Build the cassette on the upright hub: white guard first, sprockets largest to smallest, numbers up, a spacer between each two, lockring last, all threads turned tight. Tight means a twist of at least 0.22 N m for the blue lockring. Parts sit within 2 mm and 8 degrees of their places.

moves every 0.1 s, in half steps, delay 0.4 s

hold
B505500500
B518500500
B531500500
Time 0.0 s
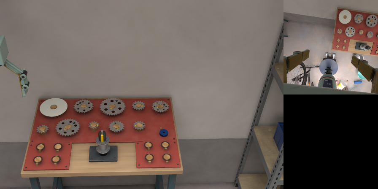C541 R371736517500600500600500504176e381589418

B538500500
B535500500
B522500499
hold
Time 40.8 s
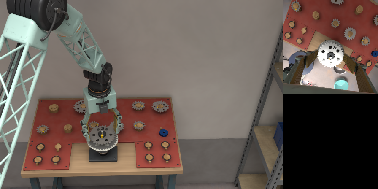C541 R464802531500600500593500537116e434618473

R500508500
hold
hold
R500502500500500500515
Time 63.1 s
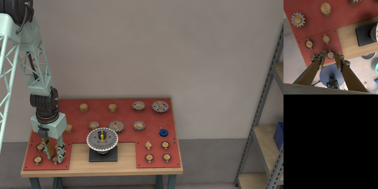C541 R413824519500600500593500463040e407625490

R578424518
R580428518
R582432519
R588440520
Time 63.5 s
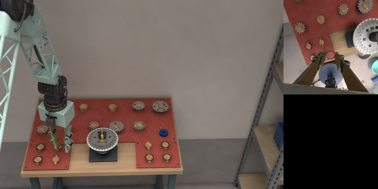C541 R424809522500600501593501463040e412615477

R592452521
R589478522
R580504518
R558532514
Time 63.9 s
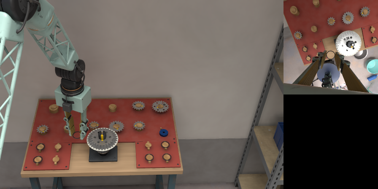C541 R441792526499600500593501463040e419608466

R535548507
R515544505
R504530501
R500514498
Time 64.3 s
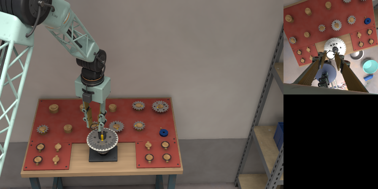C541 R460786530499600500593501463040e428610464

R500506500
hold
hold
hold
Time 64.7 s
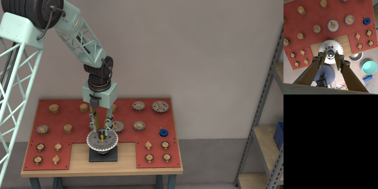C541 R464794531500600500593500463040e432615469

R500502500
R500506500
R500508500
R500510500
R500512500
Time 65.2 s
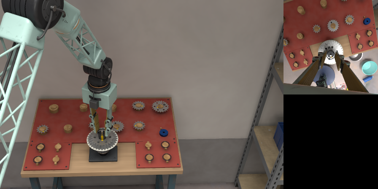C541 R464795531500600500593500463040e432615470

R500516500
R500516500
R500516500
R500514500
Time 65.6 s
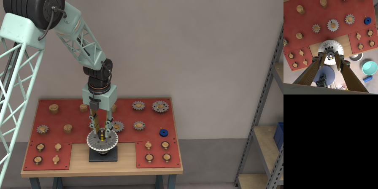C541 R465797531500600500593500463040e433616471

R500512500
R500510500
R500506500
hold
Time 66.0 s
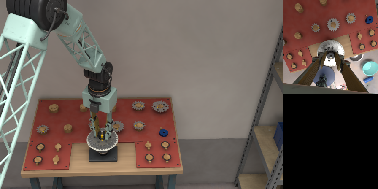C541 R465801531500600500593500463040e434618473

hold
R500502500500500500514
hold
hold
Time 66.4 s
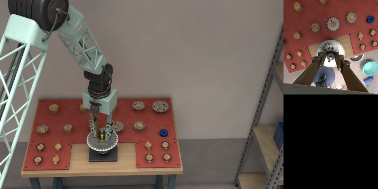C541 R465802531500600500593500463040e435619474

hold
R500500500500500500540
R500488500500500500540
R500474500500500500540
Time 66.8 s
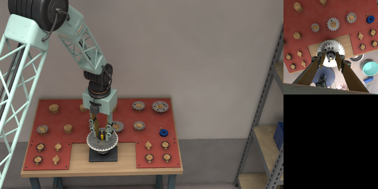C541 R465802531500600500593500463051e435619474

R505454505500500500529
R512442513
R527448528500502502500
R540470545
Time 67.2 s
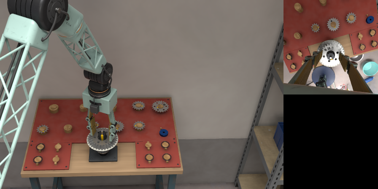C541 R465801531500600500593500463084e434618473

R557496563500504500500
R567510573500506500500
R572520578500506500500
R570528578500506498500
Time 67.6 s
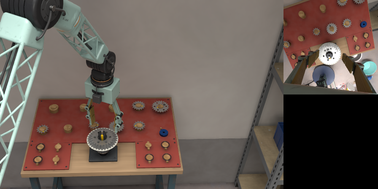C541 R469789536500600500592500462106e433614468

R568530575503506496500
R570532576505506497500
R570532576505506497500
R568534575505506497500
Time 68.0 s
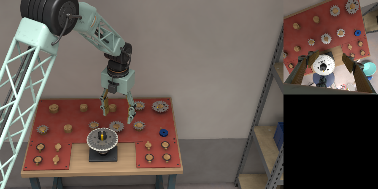C541 R483792551498600498591501458106e441624477

R568534575505506497500
R570534576505506497500
R570534576505506497500
R570536576505506497500
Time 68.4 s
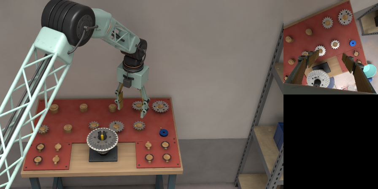C541 R498798568499600498589500454106e450639487

R570534578505506497500
R568536575
R563540570505504495500
R556542565505504495500
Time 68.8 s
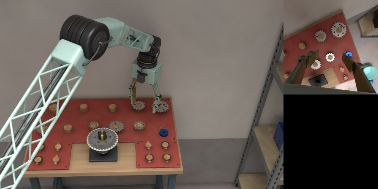C541 R513805584498600498587501450106e459659498

R545544552
R533546537
R520538520
R509528508
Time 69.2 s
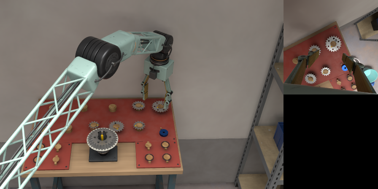C541 R527812599498600498585500447106e468684507

R502514502
hold
hold
R500500500
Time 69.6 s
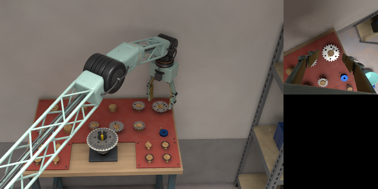C541 R534820606499600499585500447106e472704511

R500502500
R500506500
R500510502
R500516502
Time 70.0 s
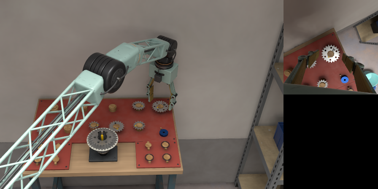C541 R534822606500600500585500447106e472704511

R500516500
R500512500
R500506500
hold
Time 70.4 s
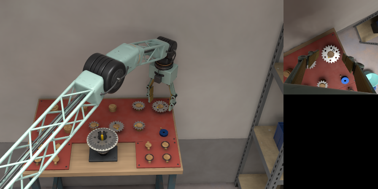C541 R534823606500600500585500447106e472704511

R500500500500500500472
hold
hold
hold
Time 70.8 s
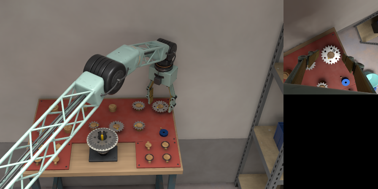C541 R533825606500600500585500447106e472706512

hold
hold
R500494500
R500482500
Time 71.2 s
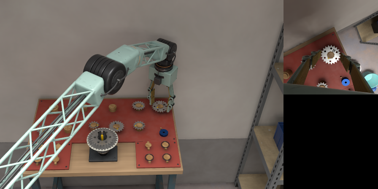C541 R533825606500600500585500447088e472706512

R492468490
R477456473500498500500
R462450458500492500500
R448452445498484502500
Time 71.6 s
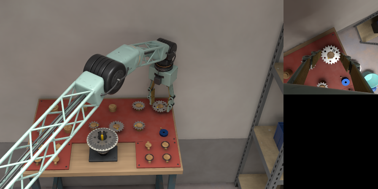C541 R533825606500600500585500447087e472705512

R440460435496480501500
R435460430496472501500
R432460425495466503500
R430460424495462503500
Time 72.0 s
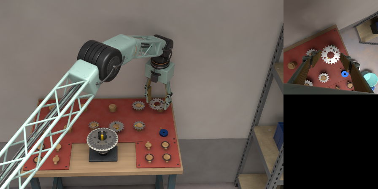C541 R527816600501600502587500451087e469688508

R432462425495462503500
R430462424493462503500
R432462425493464505500
R432462425495464505500
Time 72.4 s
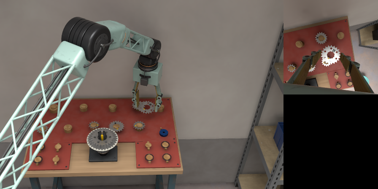C541 R513807584502600502596499472087e460661499

R432462425495462503500
R430464424495462503500
R430464424493462503500
R430468422493464503500
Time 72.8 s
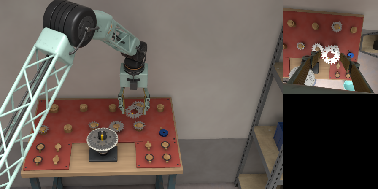C541 R497799567502600502600498500087e451641489

R430474422495466503500
R432486425495472503500
R438498434495482503500
R453518452495490503500
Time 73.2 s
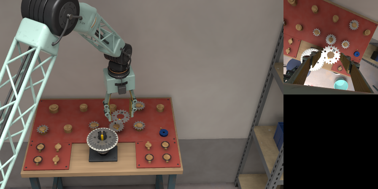C541 R482791550502600502596498529087e441625477

R471534470
R487536485
R495526495
R500512500
